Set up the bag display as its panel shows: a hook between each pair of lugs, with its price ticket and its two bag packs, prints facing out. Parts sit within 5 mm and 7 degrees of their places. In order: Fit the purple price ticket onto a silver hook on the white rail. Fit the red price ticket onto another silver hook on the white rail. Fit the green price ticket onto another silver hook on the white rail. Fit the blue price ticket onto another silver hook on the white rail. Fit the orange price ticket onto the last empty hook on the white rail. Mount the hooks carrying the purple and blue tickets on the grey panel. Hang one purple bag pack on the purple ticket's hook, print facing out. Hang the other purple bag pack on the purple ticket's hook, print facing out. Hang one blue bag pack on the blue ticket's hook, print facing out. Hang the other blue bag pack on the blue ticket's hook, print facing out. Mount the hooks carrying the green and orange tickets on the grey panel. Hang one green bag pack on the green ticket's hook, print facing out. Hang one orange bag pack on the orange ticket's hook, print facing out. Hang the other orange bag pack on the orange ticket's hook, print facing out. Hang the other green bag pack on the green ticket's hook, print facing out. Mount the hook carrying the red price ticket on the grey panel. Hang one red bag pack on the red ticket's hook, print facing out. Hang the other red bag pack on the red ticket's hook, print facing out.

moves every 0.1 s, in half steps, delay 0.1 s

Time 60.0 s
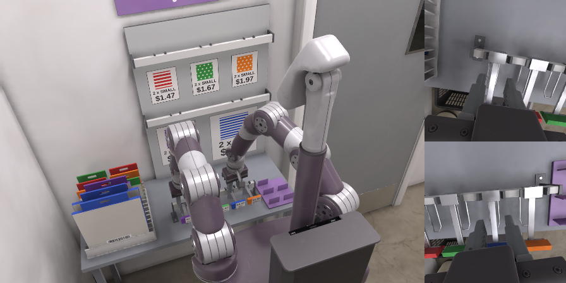C538 R503765511495599514593499537030e533651473 L452765495495599515595500532030e467649452

hold
R501498498500502500500
R501498498
hold
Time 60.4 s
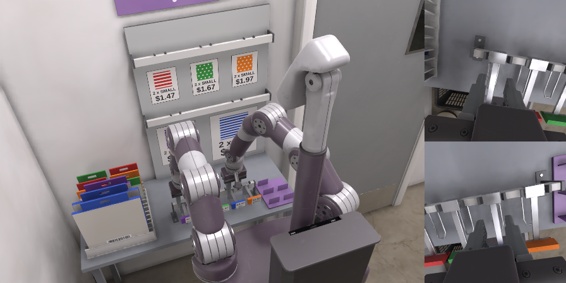C538 R502765512495599514595500532030e532651473 L452765495495599515595500532030e467649452

R502500499 L501500498
R502510499 L501510498
R501522498 L501522498
R500536500 L499534498
R501544498 L499542496501500498500
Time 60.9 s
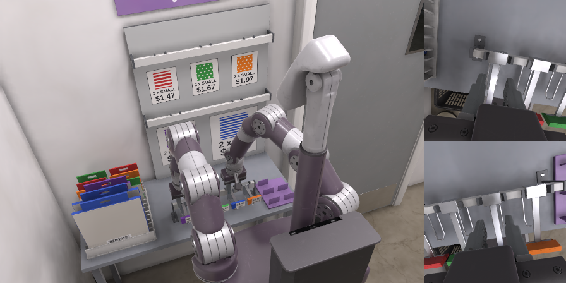C538 R502768512495599514595500533030e532653474 L452768495495599515595500532030e466651453

R501540498 L501538498
R501526498 L501528498
R502514499 L503514497
hold
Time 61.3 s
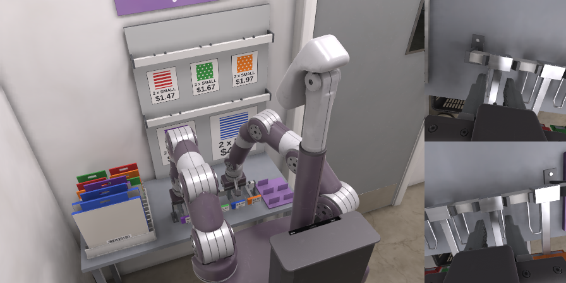C538 R502776512495599514595500533030e529660477 L451776494496599515595499532030e465657456

L502498499
R502498499502500501477 L500498500500500500477
hold
R501498498500500500500
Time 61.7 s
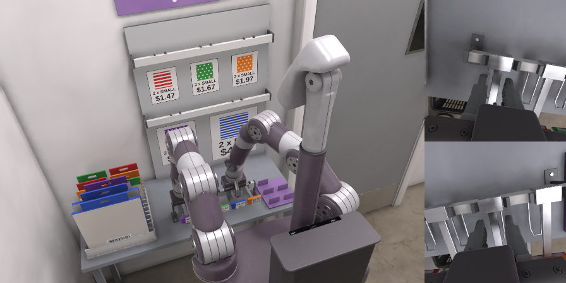C538 R502777512495599515595500533011e529660476 L451776494496599515595499532011e465657456

hold
R501496498 L502496499
R502486499 L502486499500500500504
R502472499500500500504 L501470498
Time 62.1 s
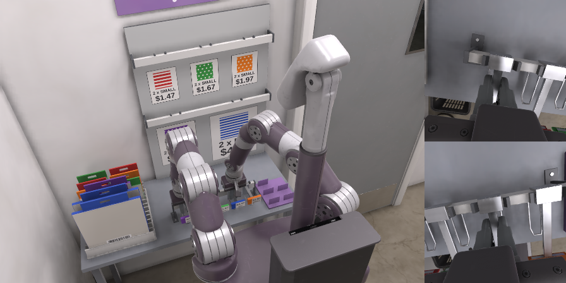C538 R502777512495599515595500533011e529660476 L451776494496599515595499532011e465657456

R503456497 L501454496
R502442494 L504440495
R505428491 L505426489
R508418486 L507416483
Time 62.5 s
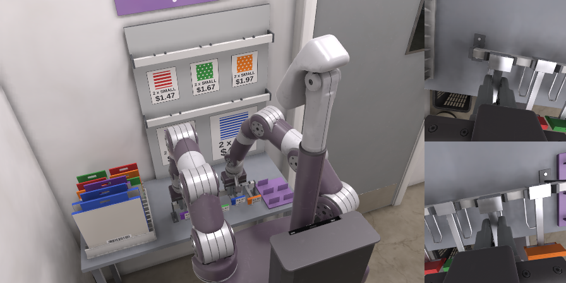C538 R502767511495599515595500533011e533650473 L451766494496599515595499532012e467647450

R514420481 L514420475
R524432476498500499500 L524432467498500499500
R542456471496500499500 L538460455494500498500e527470458
R558476465494500498500 L551482446492500498500e529480465
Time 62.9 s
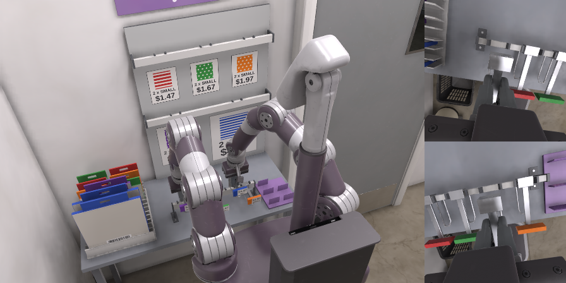C538 R506752507495599514594500533011e539639466 L455751488496599515595499532012e471637440

R577494458492500498500 L566500432490500497500e531484472
R589502453493500496500 L573504423490500497500e531482478
R596508449493500496500 L574510419488500497500e533488480
R597508447491500495500 L567510428491500495500e530490484
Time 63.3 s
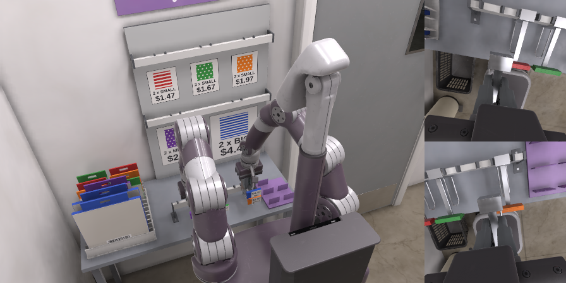C538 R522751498496599510594500533011e548633463 L468751474497600508595500533012e478633434

R592508450491502495500 L551508446493500496500e520496489
R584508456493502496500 L533504466
R562506466495500496500 L516500482496500499500
R538502478
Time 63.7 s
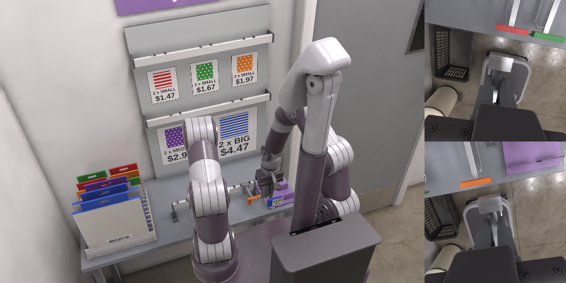C538 R538752489498600505595500532011e554631462 L477753464499600504595500533012e481632432

R517500491498500499500
hold
hold
R501498498
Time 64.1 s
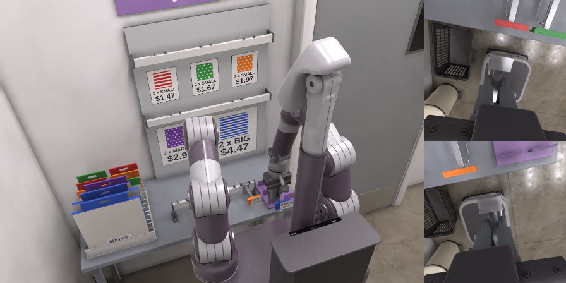C538 R543753486499600503595500532011e556630462 L477753464499600503595500533012e482632432

hold
R501492496 L501494498
R501484498e501486498 L501484498e499484502
R501472498e499474502 L501472498e499472504
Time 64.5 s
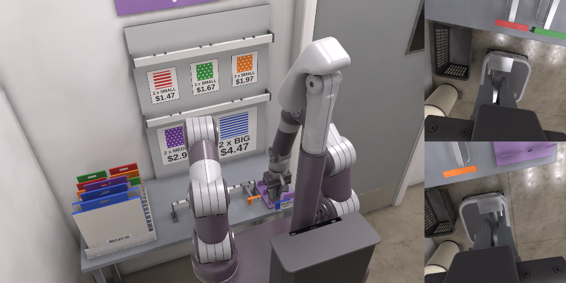C538 R543752486499600503595500532011e557630461 L477752464499600503595500533012e482632432

R500464500e499464504 L501462498e499462504
R501454498e499456502 L501454498e499456502
R501446498e501450496 L501446498e501450498
R501438498e505446491 L501440498e500446492
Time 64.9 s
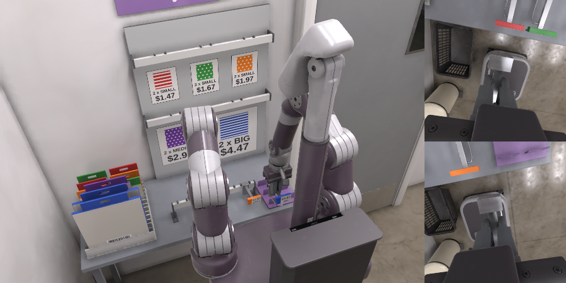C538 R543742486499600503595500532011e557620461 L477742464499600503595500533012e482622432

R501442498e504448493 L502442499e500448492
R501450498e501452498 L502450499e501452498
R501454498e499456502 L500454500e499456502
R501454498e499456502 L500454500e498454501
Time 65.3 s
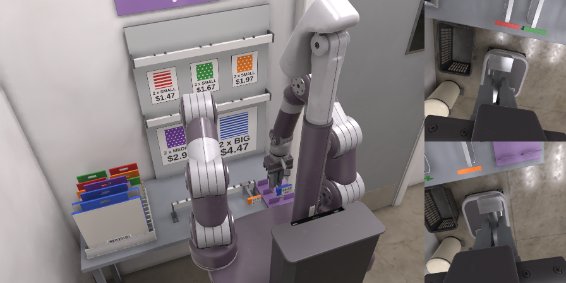C538 R543731486499600503595500532011e557610460 L477731464499600503595500533012e482611431

R501454498e499454502 L501454498e499454502
R501450498e500452500 L501450498e500452500
R501450498e501452498 L501450498e499452498
R501454498e499456502 L501454498e499456502
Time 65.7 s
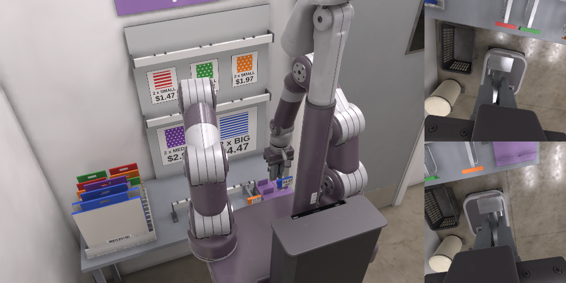C538 R543722486499600503595500532011e557602460 L477722464499600503595500533012e482604431

R501454498e500456500 L501454498e500456500
R501454498e500456500 L501454498e500454500
R501456498e499456502 L501456498e499456502
R501452498e500454500 L501452498e500454500
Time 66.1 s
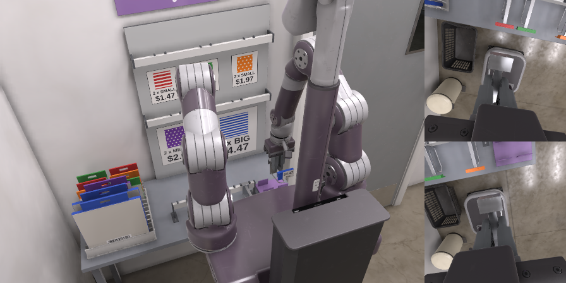C538 R543712486499600503595500532011e557590460 L477712464499600503595500533012e482592432

R501452498e500454500 L501452498e500454500
R503452497e500454500 L501452496e500454500
R503454497e499456502 L501454496e499454502
R501458498e496458505 L501458498e499458504
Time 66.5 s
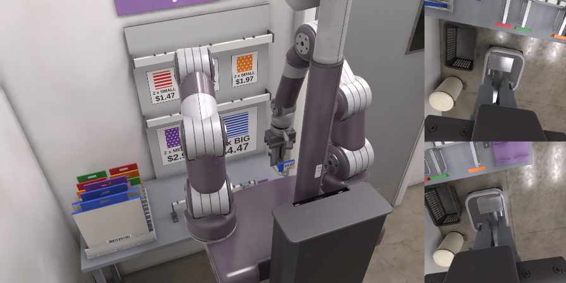C538 R543703486499600503595500532011e557583460 L477703464499600503595500533012e482584431

R501466498e493464508 L501468498e497464510
R501478498e496478507 L501478498e498476508
R501488498 L501488498
R501494498
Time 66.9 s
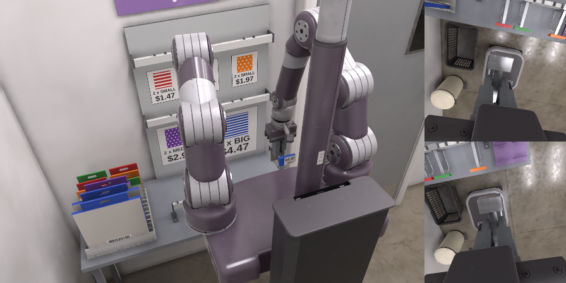C538 R543698486499600503595500532011e556575462 L477698464499600503595500533012e482577433

hold
hold
hold
hold
B504500500
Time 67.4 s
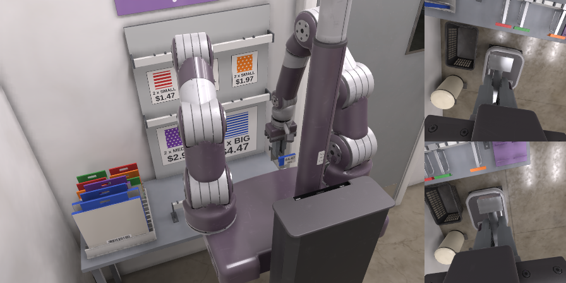C538 R543698486499600503595500532011e557575462 L477698464499600503595500533012e482577433

B514500500
B526501500
B537502500
B546502500
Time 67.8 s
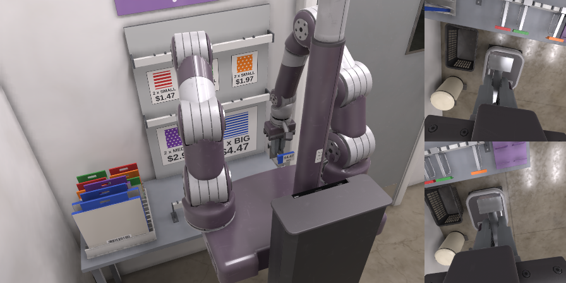C538 R541697492498600504595500532011e553575470 L475697469499600504595500533012e478577442

B554502500
B559502500
B562502499
B564502499
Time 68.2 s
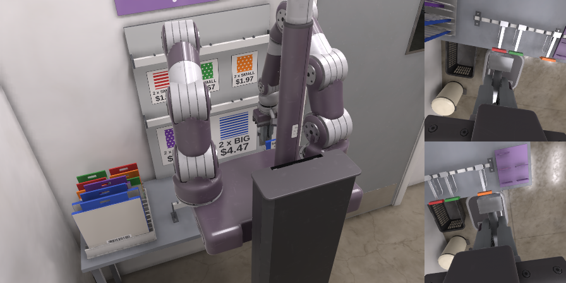C538 R534698512499600503595500532011e547575487 L467698489499600503595500533012e472577458

B562502500
B558502500
B552502500
B545502500
